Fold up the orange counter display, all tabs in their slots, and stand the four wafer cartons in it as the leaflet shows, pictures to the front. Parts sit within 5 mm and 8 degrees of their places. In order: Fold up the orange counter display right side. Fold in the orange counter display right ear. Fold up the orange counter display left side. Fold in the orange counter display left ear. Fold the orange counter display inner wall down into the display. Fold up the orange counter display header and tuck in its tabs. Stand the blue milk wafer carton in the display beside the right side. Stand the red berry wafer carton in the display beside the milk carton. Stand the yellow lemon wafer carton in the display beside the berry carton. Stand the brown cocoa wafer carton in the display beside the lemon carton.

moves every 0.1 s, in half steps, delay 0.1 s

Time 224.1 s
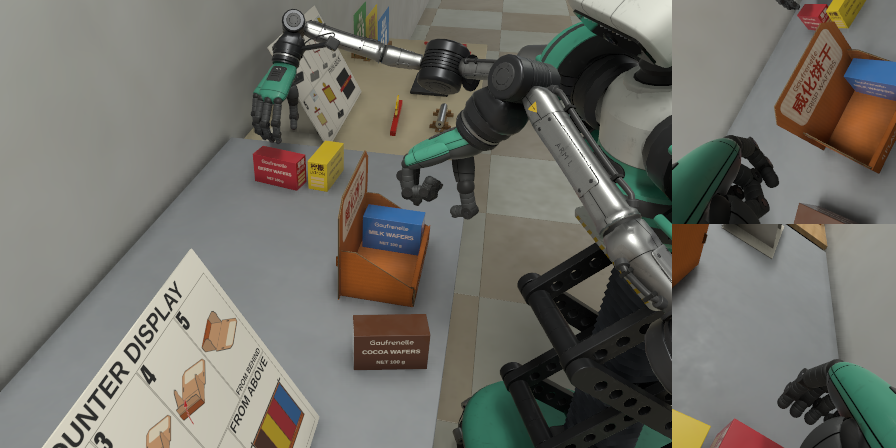C534 R474638550506600497454500411059t515509625i521584626m504584626r487584622l472587609e558607560 L534611423498599484576491435029t516484607i516423607m506456574r490459566l479461560e584596344

R500518500
R500540502500498500500
R501560504
R501564504
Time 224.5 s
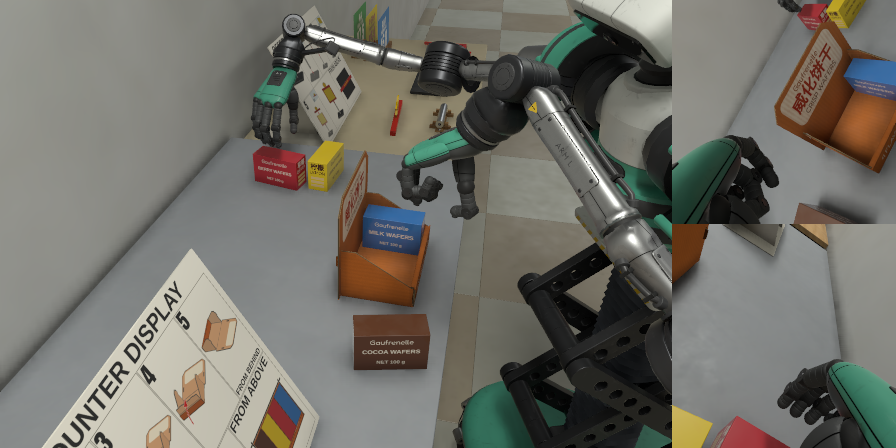C534 R474642550506600497455500411059t515509625i521584626m504584626r487584622l472587609e558609560 L534611423498599484576491435029t516484607i516423607m506456574r490459566l479461560e584596344

R502554502
R500534500
R500514500
hold
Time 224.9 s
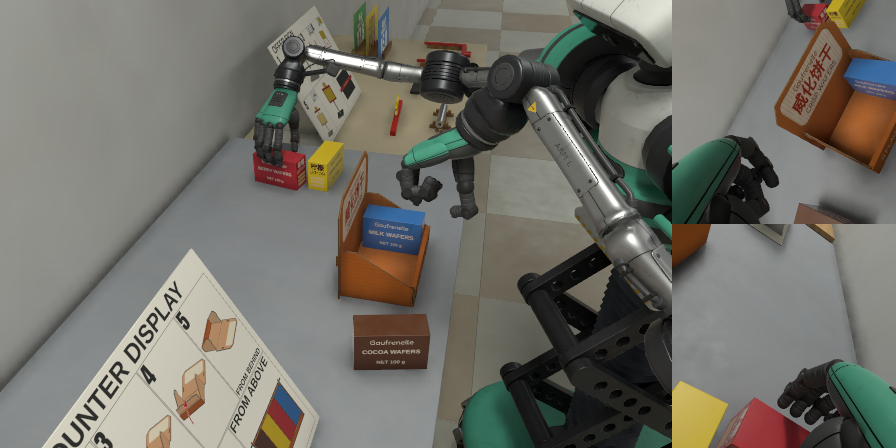C534 R474653551506600497455500411059t515509625i521584626m504584626r487584622l472587609e559613559 L534611423498599484576491435029t516484607i516423607m506456574r490459566l479461560e584596344

hold
R500502500500498500500t500504500i500497500m500497500r500497500l500497500
R500506498t500509500i500492500m500491500r500492500l500492500
R500506498t500512500i500488500m500488500r500488500l500488500
